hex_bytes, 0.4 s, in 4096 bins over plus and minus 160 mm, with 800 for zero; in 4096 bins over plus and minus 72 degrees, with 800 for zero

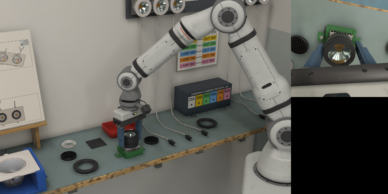R -51 672 1241, 0 100 0, -71 -1 -70, 67. Camera 724, 0 38 92, 100 0 0

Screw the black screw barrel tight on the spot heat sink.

7F780780B80C80524564E
